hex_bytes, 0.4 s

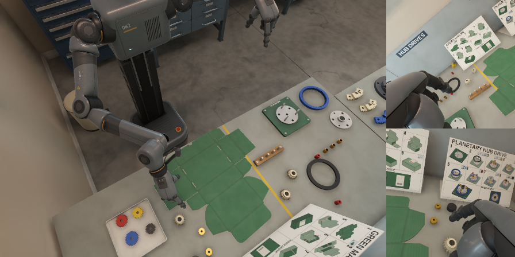R -41 871 185, 34 94 6, 13 1 -99, 71, tips 17 -13 122, 29 105 124, 6 44 75, -13 40 67. L 256 545 705, 0 100 0, -55 0 83, 71, tips 17 13 122, 29 -105 124, 6 -44 75, -13 -41 67. Base. Camera 1892, 1 88 47, 100 -2 0

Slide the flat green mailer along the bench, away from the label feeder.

7AC75E8D892285392E42B80080080080080080080080080080080080080080080080080080042C800800800800800800800800800800800800800800800
